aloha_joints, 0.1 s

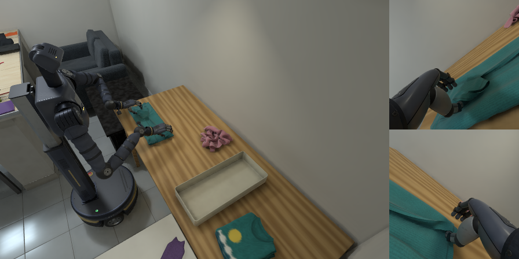R joints 9 30 -27 110 -8 -45 42, 577 -188 836, 49 4 -87, 87 8 50, 40, tips 15 19 124, 21 74 125, 4 74 125, -12 75 121, -28 77 109. L joints 48 45 -96 126 -22 -88 99, 471 145 841, 49 5 -87, -87 -7 -49, 40, tips 15 -19 124, 21 -74 125, 4 -75 125, -13 -75 122, -28 -76 109. Torso joints 691. Base. Camera 265 -1228 1896, 33 64 -69, 89 -46 0
[0.840, 0.790, -1.680, 2.204, -0.391, -1.534, 1.735, 0.42, 0.015, -0.019, 0.124, 0.021, -0.074, 0.125, 0.004, -0.075, 0.125, -0.013, -0.075, 0.122, -0.028, -0.076, 0.109, 0.151, 0.518, -0.477, 1.920, -0.137, -0.792, 0.726, 0.42, 0.015, 0.019, 0.124, 0.021, 0.074, 0.125, 0.004, 0.074, 0.125, -0.012, 0.075, 0.121, -0.028, 0.077, 0.109, 0.691, 0.000, 0.000, 0.000]

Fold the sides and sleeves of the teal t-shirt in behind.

[0.841, 0.789, -1.678, 2.209, -0.389, -1.539, 1.732, 0.41, 0.015, -0.019, 0.125, 0.021, -0.074, 0.125, 0.004, -0.074, 0.125, -0.012, -0.075, 0.122, -0.028, -0.077, 0.109, 0.160, 0.531, -0.489, 1.927, -0.137, -0.801, 0.742, 0.41, 0.015, 0.018, 0.124, 0.021, 0.074, 0.125, 0.004, 0.074, 0.125, -0.012, 0.074, 0.122, -0.028, 0.077, 0.109, 0.690, 0.000, 0.000, 0.000]
